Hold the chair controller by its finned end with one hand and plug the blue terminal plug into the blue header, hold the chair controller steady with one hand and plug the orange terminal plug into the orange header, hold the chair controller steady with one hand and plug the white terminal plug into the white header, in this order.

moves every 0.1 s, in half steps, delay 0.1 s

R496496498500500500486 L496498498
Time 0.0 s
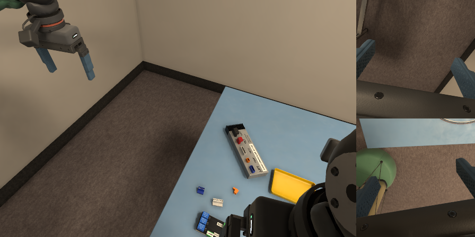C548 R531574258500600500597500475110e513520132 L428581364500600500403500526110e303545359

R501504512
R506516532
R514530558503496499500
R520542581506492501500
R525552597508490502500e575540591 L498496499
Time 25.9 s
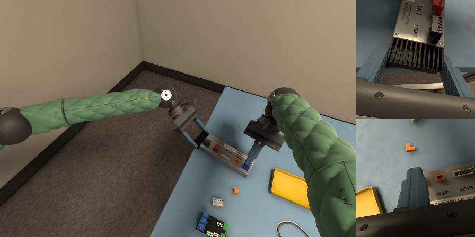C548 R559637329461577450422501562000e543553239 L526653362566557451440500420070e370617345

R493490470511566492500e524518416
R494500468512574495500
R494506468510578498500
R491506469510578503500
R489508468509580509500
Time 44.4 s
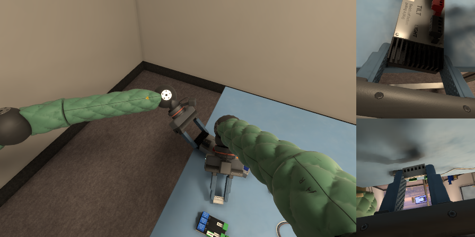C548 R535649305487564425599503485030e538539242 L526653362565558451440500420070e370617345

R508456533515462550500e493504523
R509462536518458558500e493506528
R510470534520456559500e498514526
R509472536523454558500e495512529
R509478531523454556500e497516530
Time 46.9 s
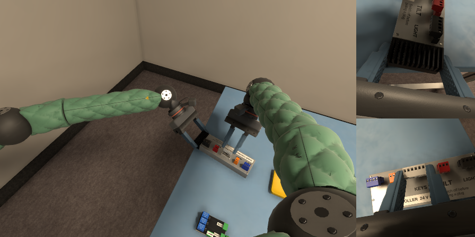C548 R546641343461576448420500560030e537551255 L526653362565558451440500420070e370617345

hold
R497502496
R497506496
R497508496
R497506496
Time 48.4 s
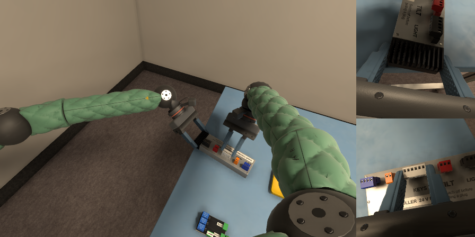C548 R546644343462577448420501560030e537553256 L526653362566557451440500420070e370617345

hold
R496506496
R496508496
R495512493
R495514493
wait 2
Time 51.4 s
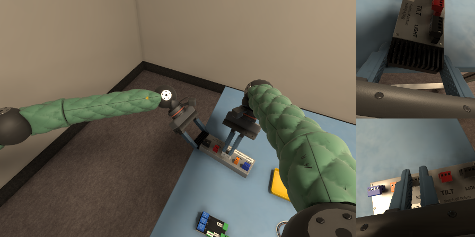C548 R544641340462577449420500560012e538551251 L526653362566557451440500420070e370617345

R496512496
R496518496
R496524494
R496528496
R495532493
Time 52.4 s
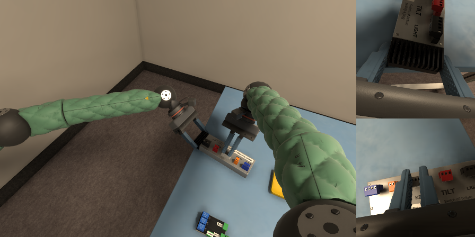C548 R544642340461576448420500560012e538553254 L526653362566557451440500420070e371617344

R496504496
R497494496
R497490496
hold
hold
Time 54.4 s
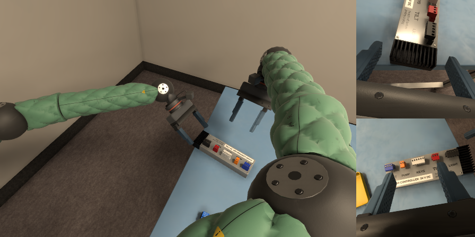C548 R553619353461577449420500560060e531547263 L522643365566557451440500420092e365612349

L474436516
L479452512
L486466506
L491482504
L495490502
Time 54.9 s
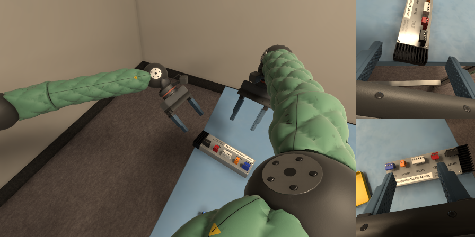C548 R554619353462577449420500560060e531547263 L518633368566557451440500420092e362607352

hold
hold
hold
hold
hold
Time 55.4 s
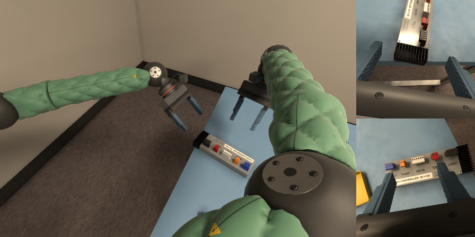C548 R554619353462577449420500560060e531547263 L518633368566557451440500420092e362607352

hold
hold
hold
hold
hold
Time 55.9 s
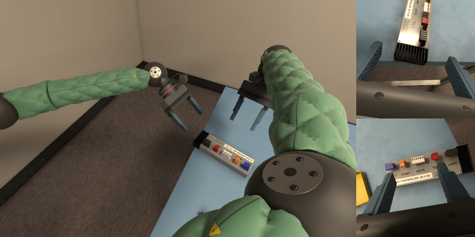C548 R554619353462577449420500560060e531547263 L518633368566557451440500420092e362607352

done
